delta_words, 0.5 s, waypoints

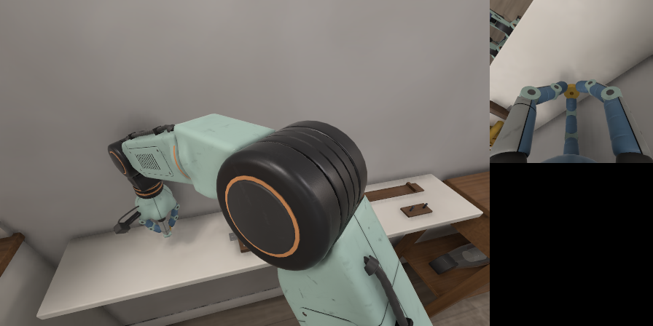R -215 504 339, 0 100 0, -52 0 85, 18, tips 0 -16 146, 14 8 146, -16 9 147. Base. Camera 558, 0 63 78, 100 0 0

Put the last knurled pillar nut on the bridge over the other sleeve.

R right 142 up 60 away 22 ccw 33 close 15t500510496i487494493m514492493
